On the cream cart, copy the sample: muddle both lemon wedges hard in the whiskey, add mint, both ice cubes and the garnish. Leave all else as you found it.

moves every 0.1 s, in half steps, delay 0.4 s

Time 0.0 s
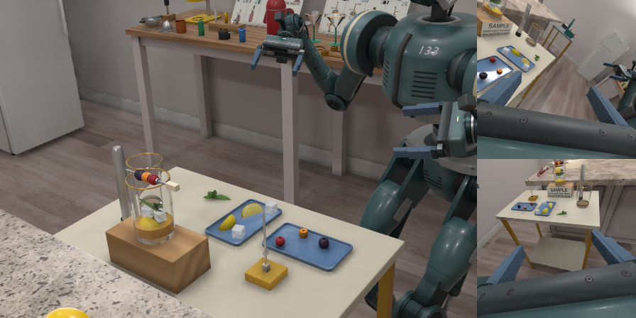C526 R520623642468536412405488529110e576666702 L577622521413520544535463586110e661674514

hold
R500494500 L500494500
R500480500e500482500 L500480500e500482500
R500464500e501464498 L500464500e499464502
R500454500e499454502 L500454500e501454498
R500450500e494452504 L500450500e499454491
R500452500e494454504 L500452500e498454493
R500460500e501460498 L500460500e500460500
R500474500e511468493 L500472500e504468514
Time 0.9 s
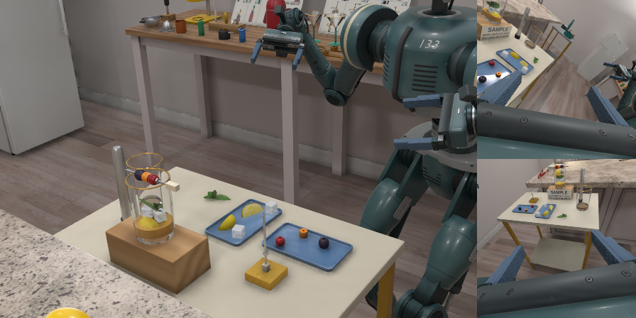C526 R520618642468536412405488529110e576662702 L577616521413520544535463586110e661670513

R500490500e511484493 Le504484514
hold
hold
hold
hold
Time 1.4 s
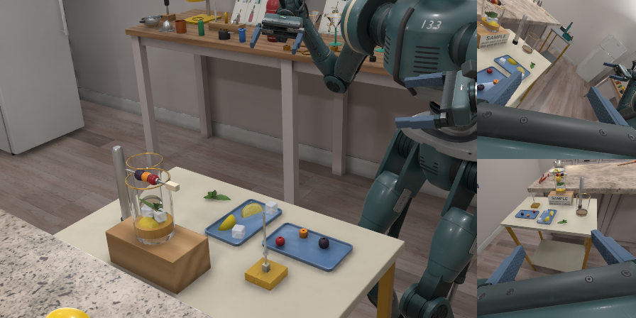C526 R520607642469536412405488529110e576651702 L577606521413520544535463586110e661658513

B501499502
B505496512
B512491527
B520485543
B527481556
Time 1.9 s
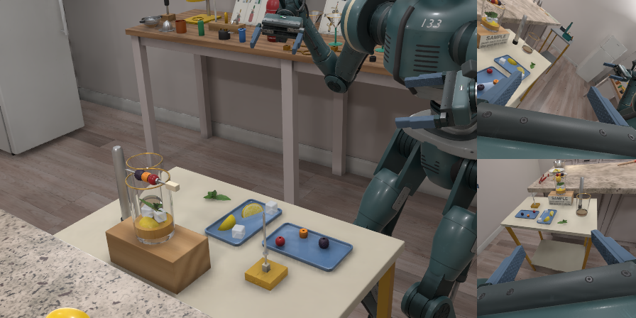C526 R520608642469536412405488529110e577650702 L577606521413520544535463586110e661658514

B531478565
B532478567
B531479564
B527481558
B522484547
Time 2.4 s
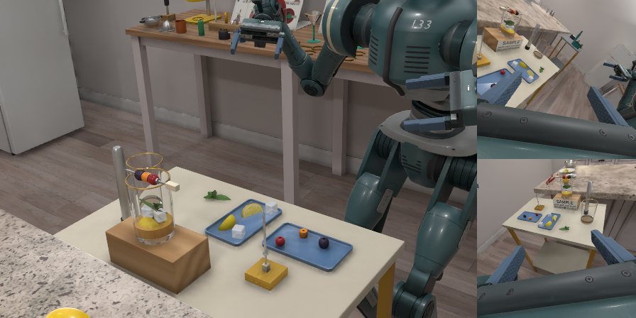C526 R504608627481536409402488515110e556650696 L578606516407520531522463590110e663658519

R502498501 B514489532
L502500501 B507495515
hold
hold
hold
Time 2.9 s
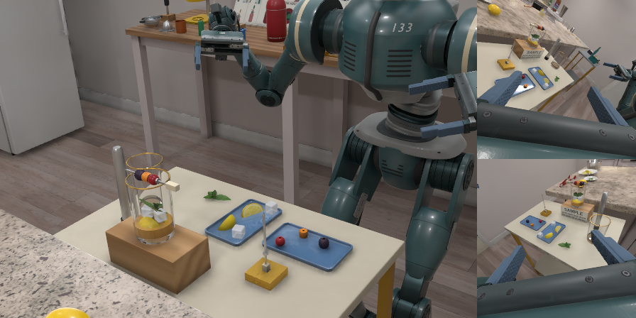C526 R484608601501536407401489494110e519650678 L580606508403520511502463593110e663658530

hold
hold
R480504489503506497460
R459512477507512495460
R442528460511518493460
R433544446513526490460
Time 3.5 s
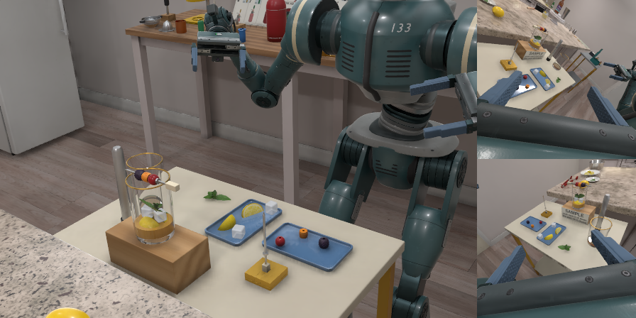C526 R484607600503536407401488493110e515650676 L581606508403520509501463593110e663658532

R435556437514530489460
R445560434516532490460
R459560430516532490463
R473558429516532490500
R487556427517532488500
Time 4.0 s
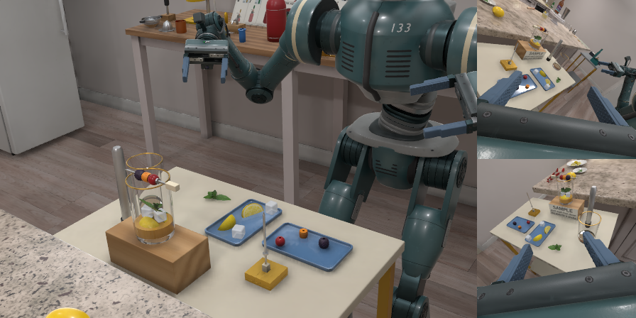C526 R472613591493543410400494505080e509646677 L581606508403520509501463593110e663658532

R500552425516532487500e432468460
R511550426514532489500e434482436
R521548430514532489500e444504413
R532544433516532487500e460528387
R542540433516532487500e481542368
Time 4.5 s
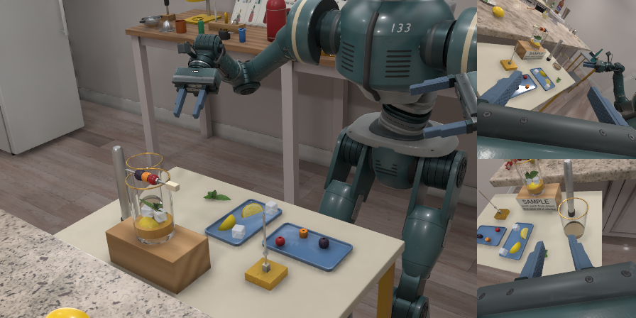C526 R463629572474558423406501533035e496638675 L581606508403520509501463593110e663658532

R553538435517532488500e495540364
R562536437517530488500e494518371
R568534439514530489500e489496380
R572534440514530489500e491482384
R577536444516528490500e500478386
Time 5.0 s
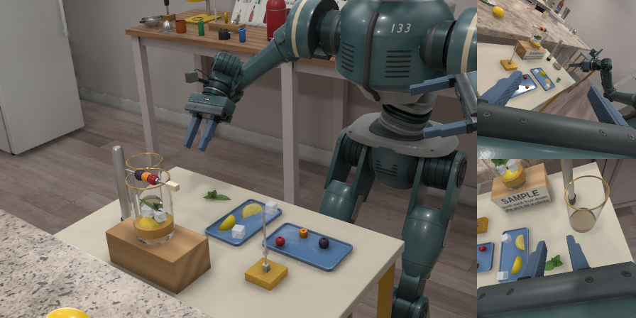C526 R469642554461572442420504560034e484641649 L581606508403520509501463593110e663658531

R576538451514526489500e508478398
R561538467510520490500e510482428
R539532480507514495500e507488459
R519520492e505494481
R507508498501502498500
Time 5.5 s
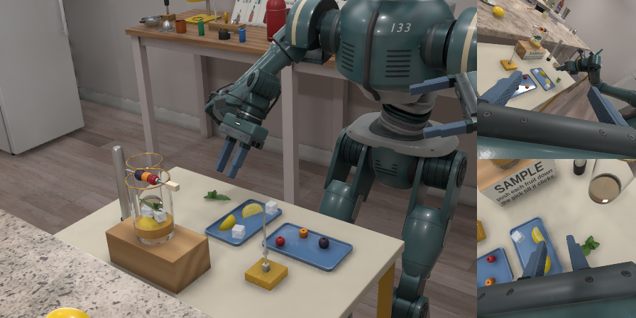C526 R487652537455583466440500580034e483640616 L581606508403520509501463593110e663658532

hold
hold
R502516501e492496509
R503534505498498499500e486492517
R502540507e483488517
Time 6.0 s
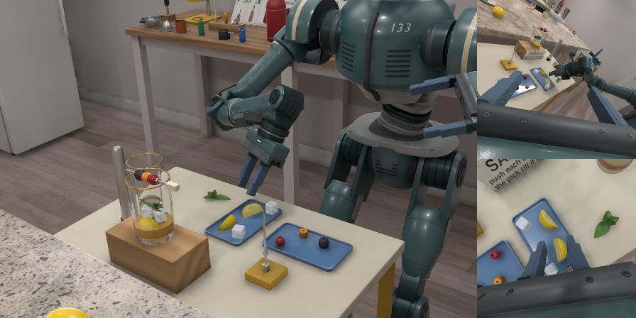C526 R497658533455586477450497587034e485638605 L581606508403520509501463593110e663658532

R502540504e486488511
R502538501e489486507
R502534501e489486504
R500526500e490488502
R499522502e494492501
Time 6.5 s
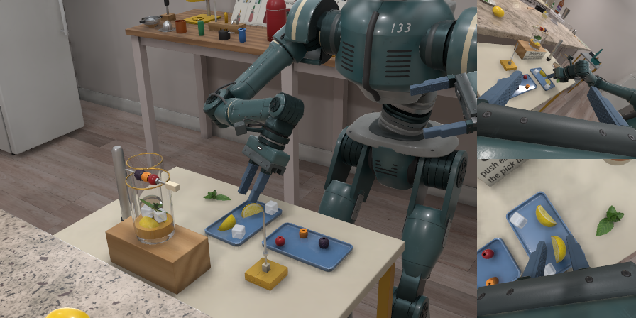C526 R497664533456586476450498586034e483636607 L581606508403520509501463593110e662658532

R500518500e494492501
R500518500e496492499
hold
hold
hold
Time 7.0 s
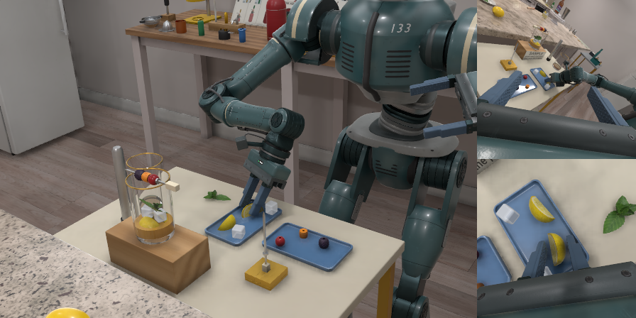C526 R498672534456587476450498586034e480633609 L581606508403520509501463593110e663658531

hold
R500520500
R500520500504500501488e498496496
hold
R499520502
hold
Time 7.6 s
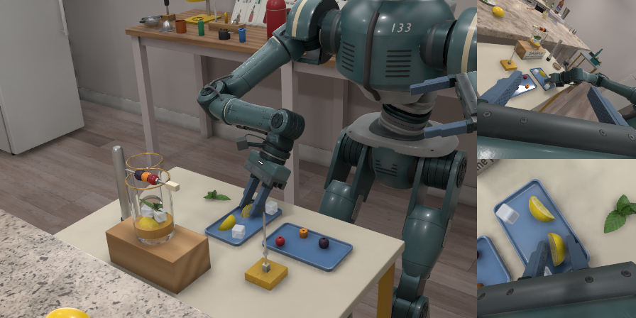C526 R498673534456586475450499587033e479631609 L581606508403520509501463593110e663658532

hold
hold
R496502507e493486499
R496482507e485468493
R495460503503500497500e480454489
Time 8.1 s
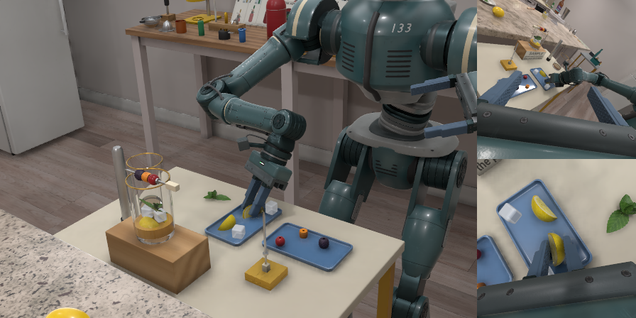C526 R498673533455586474450500586024e479630608 L581606508403520509501463593110e663658532

R492444501501504496500e479448491
R469438506502510491500e478450505
R447434511503518484500e478460521
R432434517504522480500
R426434517505524478500
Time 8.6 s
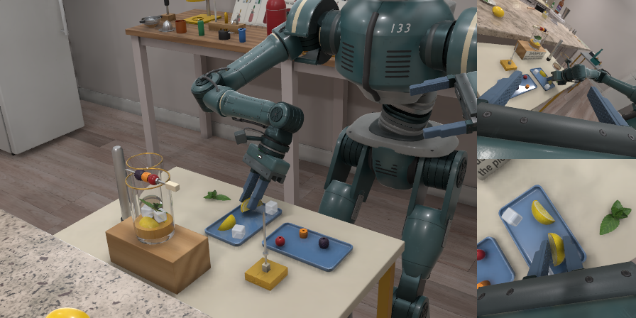C526 R497667534457587476450499587023e476624607 L581606508403520509501463593110e662658531

R421438518505526478500
R419442517503526477500e484456523
R418446518503528477500e484450523
R417448520503528477500e489458517
R414454520503526477500e492460509
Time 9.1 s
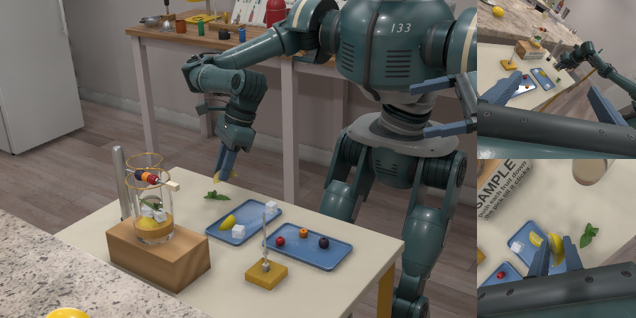C526 R481649537468594487467502594023e470613612 L581606508403520509501463593110e662658531

R412458519504526480500e495456503
R410466519504526480500
R412474519502522481500
R430492516501516486500
R453506510502512491500
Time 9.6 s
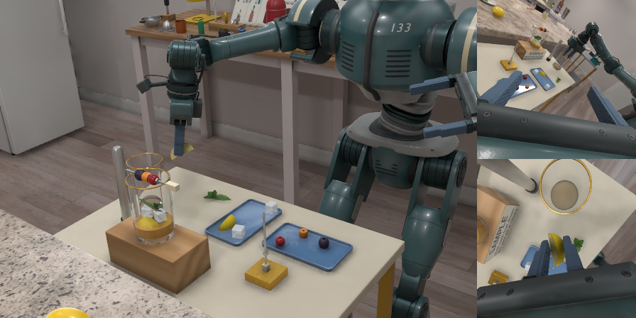C526 R458636542487599496493503600023e467602616 L581606508403520509501463593110e663658532

R478508505
R493504502
hold
R500502500
hold
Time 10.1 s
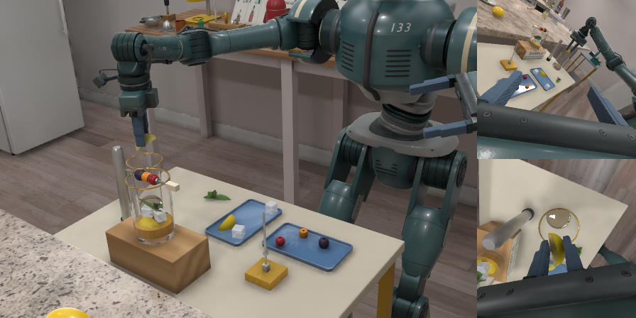C526 R439632546500600500510500600023e467596613 L581606508403520509501463593110e662658532

hold
hold
R501500498
hold
hold
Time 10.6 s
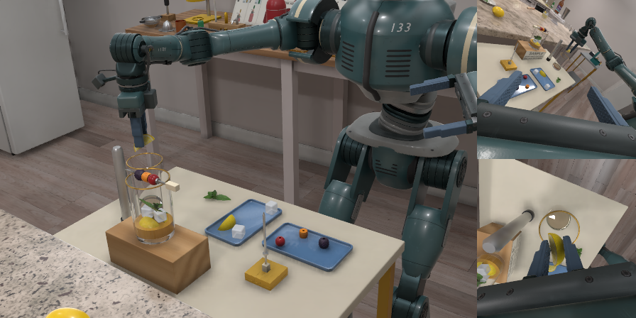C526 R439632546500600500510500600023e467596613 L581606508403520509501463593110e662658532

hold
R496520505
R494542508
R495560506497500500500
R499568502494500501500
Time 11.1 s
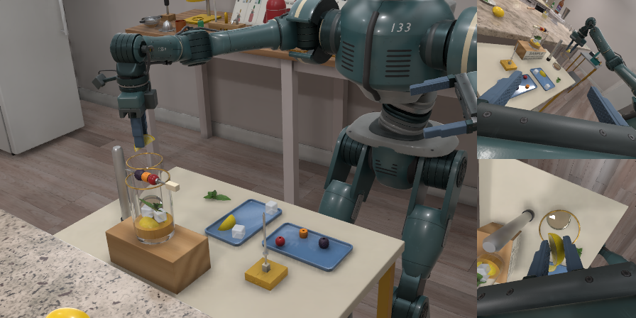C526 R439632546500600500510500600023e467596613 L581606508403520509501463593110e662658532

R498568499494502501500
R500564497494500501500
R500558497
R498552496497500500500
R498544496494500501500
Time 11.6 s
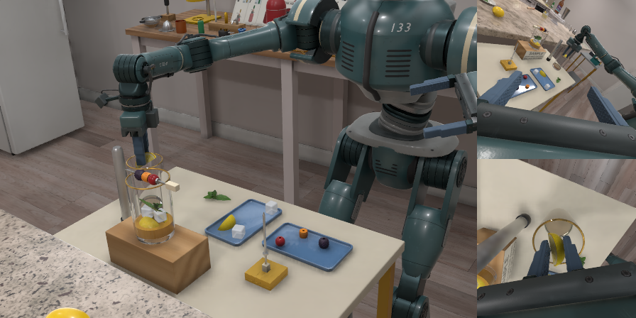C526 R439646547500600497510503599023e467601616 L581606508403520509501463593110e662658532

R500538497496500502503
R498522499
hold
R500500500
hold
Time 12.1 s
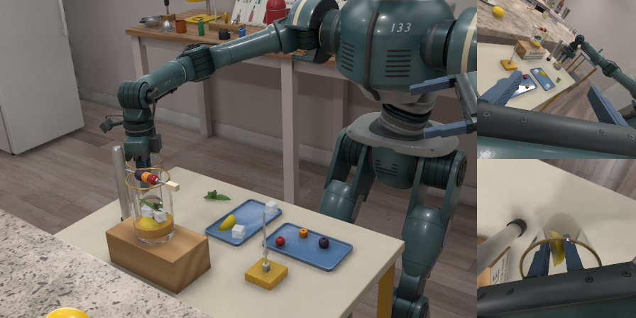C526 R438660546499600493510507599023e467608618 L581606508403520509501463593110e662658532

hold
hold
hold
hold
hold
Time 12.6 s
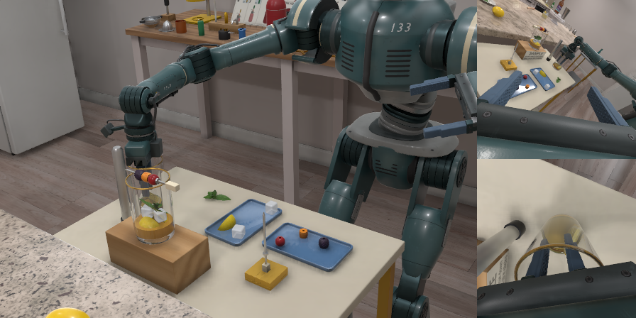C526 R438662546499600493510507599026e468609619 L581606508403520509501463593110e662658532

hold
R499498502
hold
hold
hold
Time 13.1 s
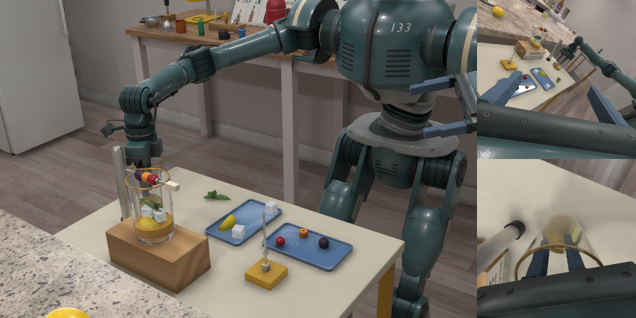C526 R438662546499600493510507599026e468609619 L581606508403520509501463593110e662658532

R500478500
R500454503
R502434504
R503424503498500499504
R507414498499496502500
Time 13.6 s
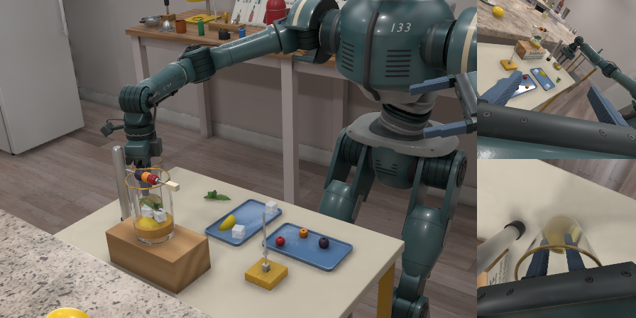C526 R438662546499600493510507599026e468609619 L581606508403520509501463593110e662658532

R515414494499488504500
R535440485498478509500
R553470476494472513500
R558492473493468515500
R558502473495468516500
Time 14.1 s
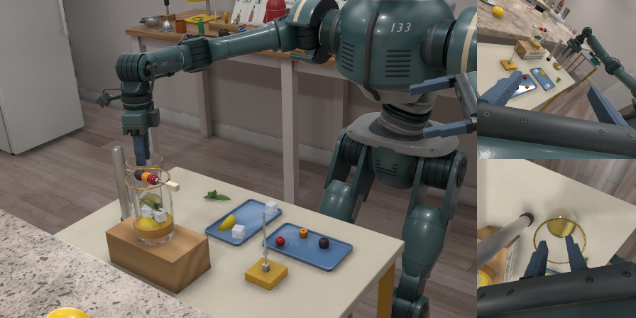C526 R439642546498600492507508599030e466602619 L581606508403520509501463593110e662658532

R557510472496468515500
R552514471494468513500
R550518471493468515500
R548520472495468516500
R548520472495466516500
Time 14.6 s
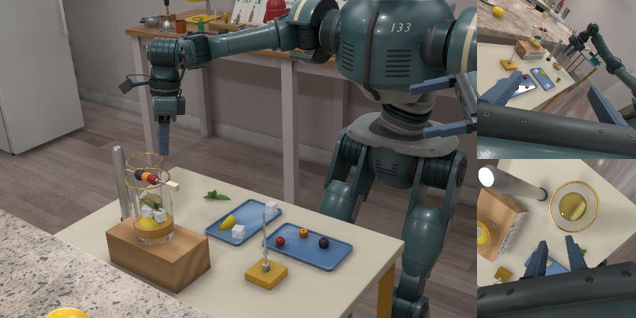C526 R454636540488598486479512597030e466600620 L581606508403520509501463593110e662658532

R548524472493466515500
R547528471494468513500
R545528470496468515500
R545534470495468516500
R545538470493468515500
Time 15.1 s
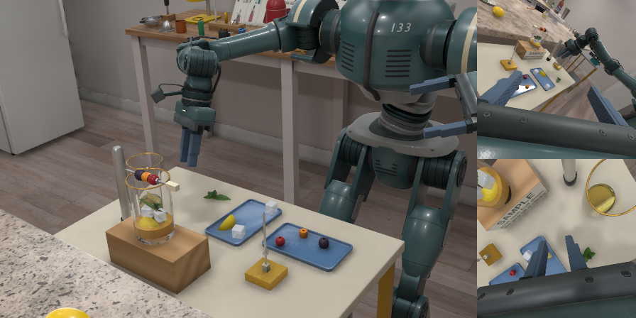C526 R467641532480595475448511585030e467603619 L581606508403520509501463593110e662658532

R544542469493468515500
R540546470495470516500
R532542477496476512500
R519534487496482507500
R508520494
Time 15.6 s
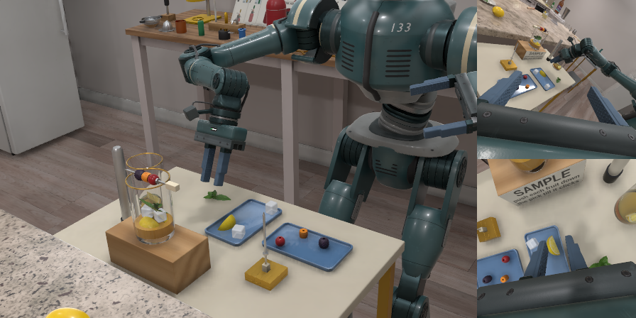C526 R480650524476590463424507565030e468608615 L581606508403520509501463593110e662658532

hold
R500500500500500500500
hold
R500502500
R500518500
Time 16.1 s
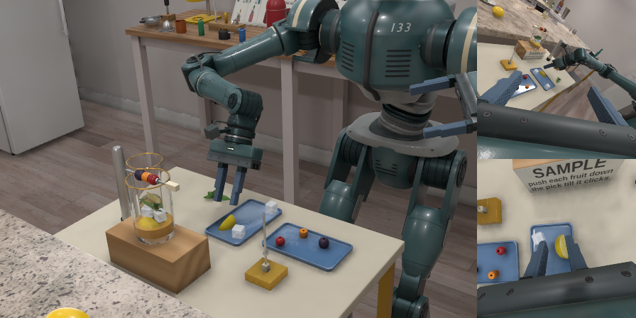C526 R486659520476587456414502551030e470613613 L581606508403520509501463593110e662658532

R502536501e502508501
R502542501
R502538501
R502534501
R502528501
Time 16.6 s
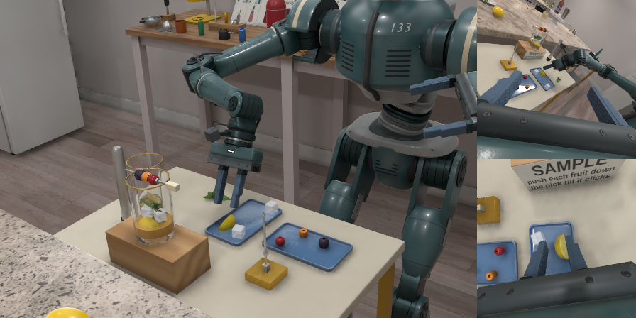C526 R486662520476587456414502551030e470614613 L581606508403520509501463593110e663658532

R504516498
R509506495
R512500492
R511500493
R504502498
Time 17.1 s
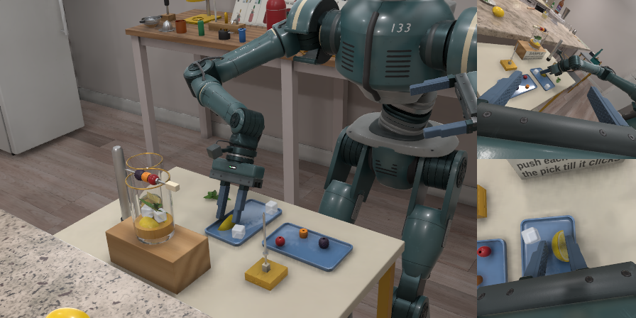C526 R487671521476587456414502551030e471617614 L581606508403520509501463593110e662658532

R495506503
R491512505
R495514503
R499516502500498500500
R500518500
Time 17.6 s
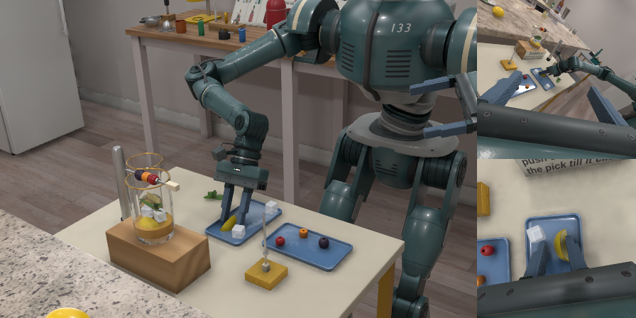C526 R489671519476587456414502551030e472618612 L581606508403520509501463593110e662658532

R500520500
hold
hold
hold
R500522500501500498491
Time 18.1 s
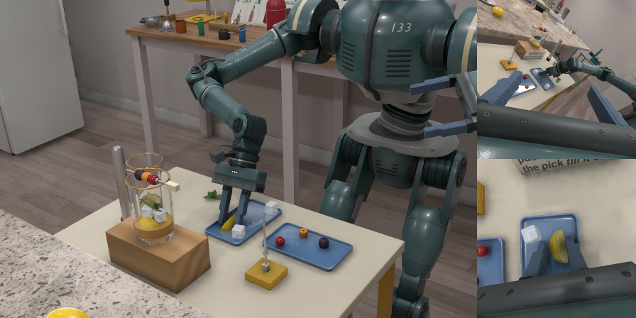C526 R488673520476586455414502550031e472619613 L581606508403520509501463593110e663658532

hold
hold
R503522500
hold
hold
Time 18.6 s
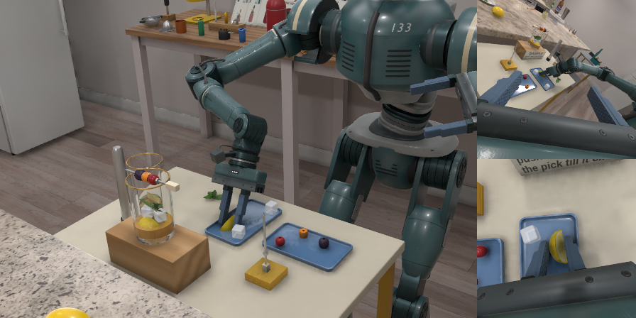C526 R487673520475586455414501551025e472619613 L581606508403520509501463593110e662658532

R503504500
R504484501
R503462500501502496500
R495446503501506496500
R478440508504514493500
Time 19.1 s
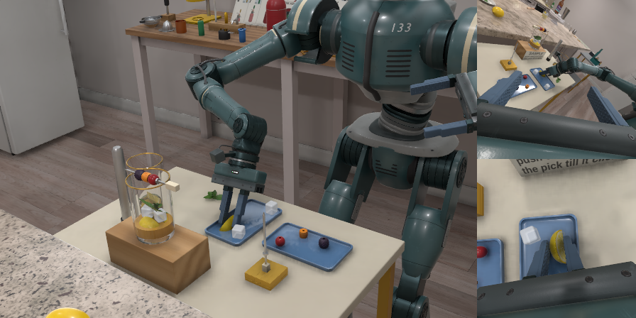C526 R487673520475586455414501550024e472619613 L581606508403520509501463593110e662658532

R478462508504512493500
hold
hold
hold
R500500500
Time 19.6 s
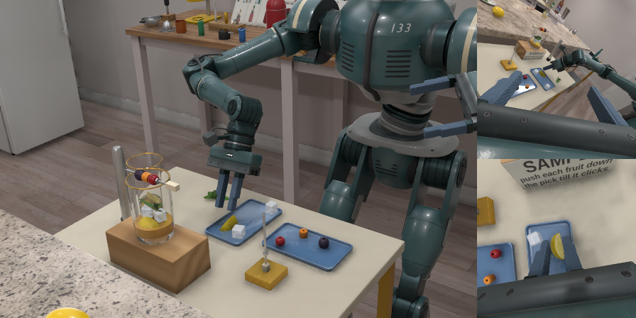C526 R485661521476588459417504556022e470615613 L581606508403520509501463593110e663658531

hold
hold
hold
hold
hold
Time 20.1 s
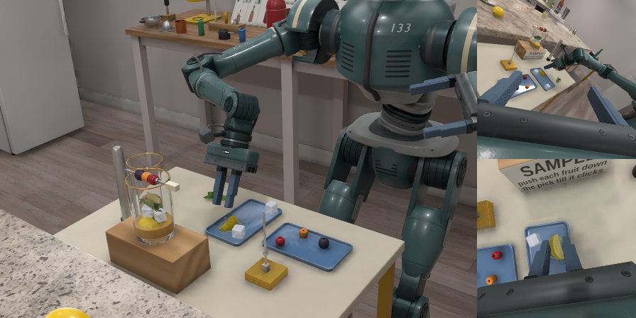C526 R484661521477588460418504557022e470614613 L581606508403520509501463593110e663658531

hold
hold
hold
hold
hold
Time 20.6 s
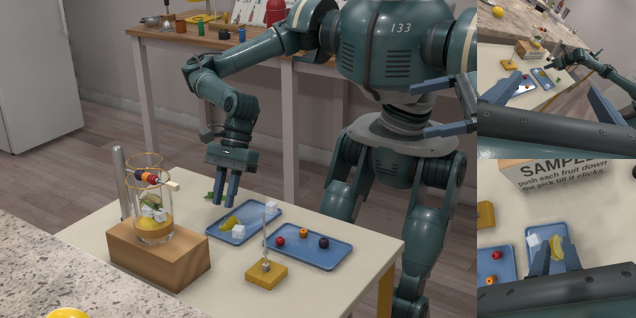C526 R484661521477588459418504557022e470614613 L581606508403520509501463593110e662658532

hold
hold
hold
hold
hold
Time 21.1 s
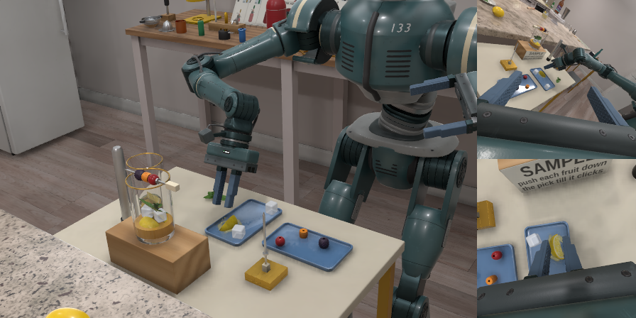C526 R484661521477588459418504557022e470614613 L581606508403520509501463593110e662658532

hold
hold
hold
hold
hold
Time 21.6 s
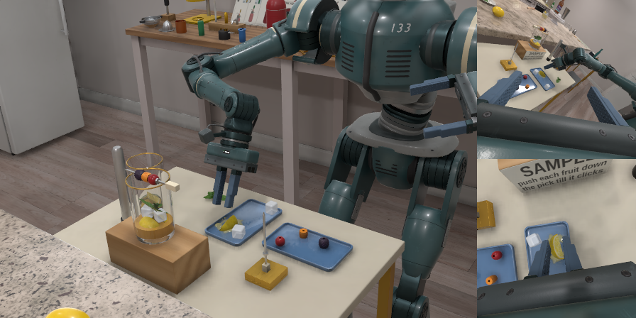C526 R484661521477588459418504557022e470614613 L581606508403520509501463593110e662658532

hold
hold
hold
R506494499499496502513
R511488496497492503500
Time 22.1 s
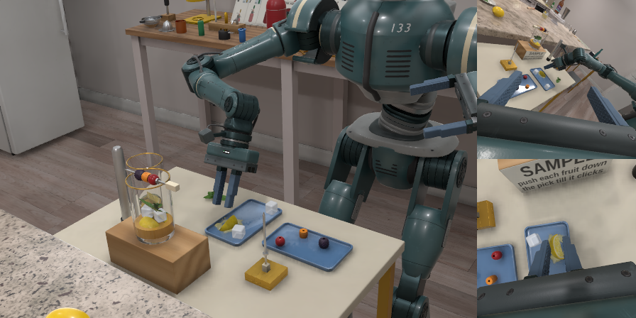C526 R484661521477588459418504557022e470614613 L581606508403520509501463593110e662658532

R515488494498492506500
R516494493498492506500
hold
hold
R500500500
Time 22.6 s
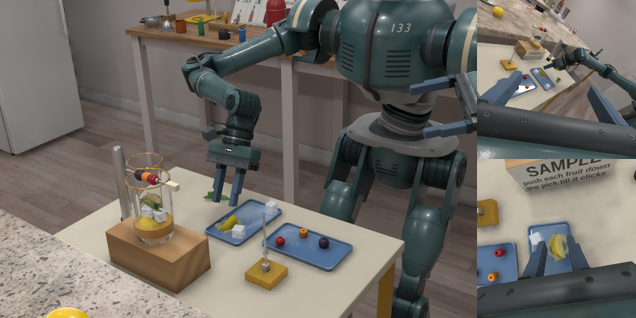C526 R486659521477587458416503554035e470614613 L581606508403520509501463593110e662658532

hold
hold
hold
hold
hold
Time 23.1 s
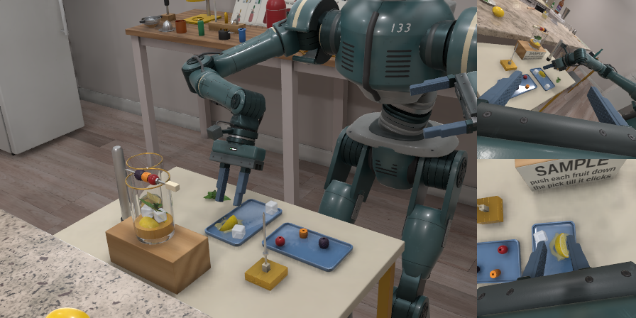C526 R487659520476587456414502551035e470614612 L581606508403520509501463593110e662658532

hold
hold
hold
R500518500
R500536500500500503500
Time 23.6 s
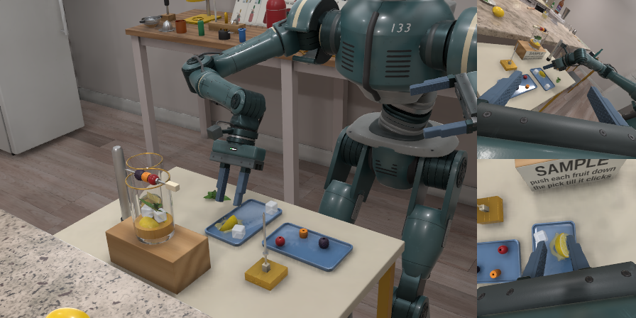C526 R487659520476587456414502551035e470614612 L581606508403520509501463593110e662658532

R500542500
R500540500502498501500
R500538500
R500534500
R498526499
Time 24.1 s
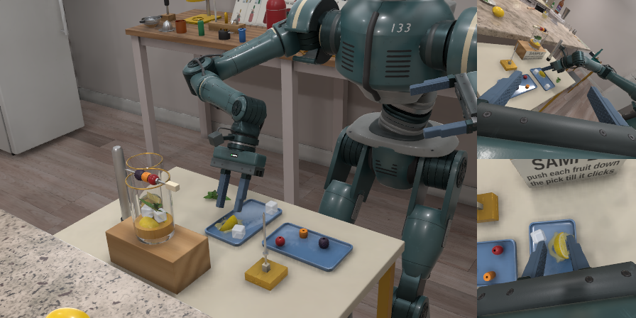C526 R488664520475586456414501551035e471615613 L581606508403520509501463593110e662658532

R500522500
R502520501
R502520501
R500522503
hold
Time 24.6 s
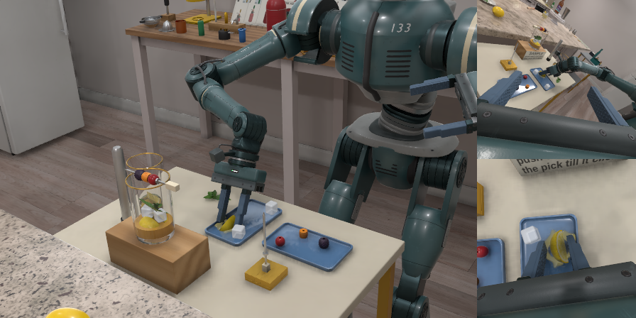C526 R487673520475587457414501550035e472619613 L581606508403520509501463593110e662658532

hold
hold
R502526501
R502528501503500497487
hold
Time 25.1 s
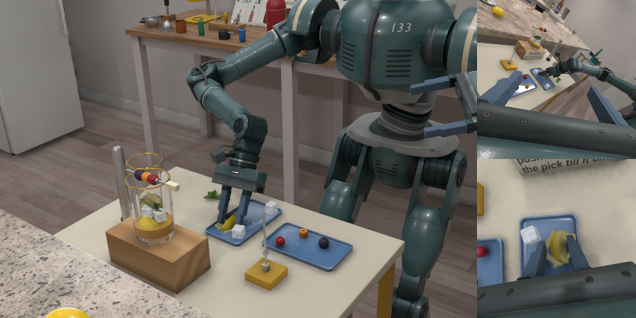C526 R487673520475586455414501550034e472620613 L581606508403520509501463593110e662658532

hold
hold
R502530501504500495500
hold
hold
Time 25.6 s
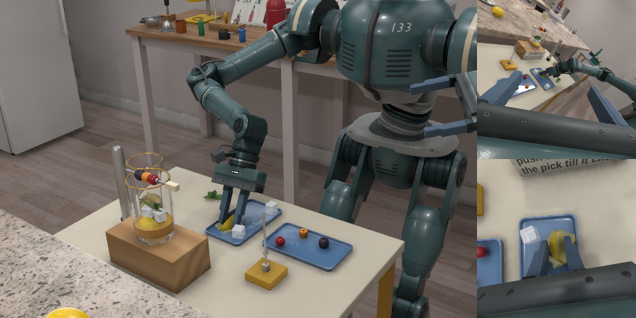C526 R487673520474586455414501551025e472620613 L581606508403520509501463593110e662658532

hold
hold
hold
hold
hold
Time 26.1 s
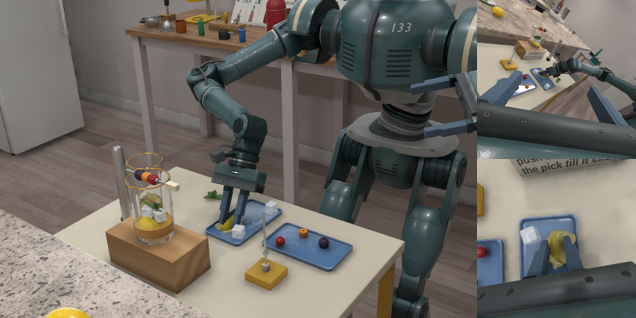C526 R487673520475586455414501551024e472620613 L581606508402520509501463593110e662658532

hold
hold
hold
hold
hold
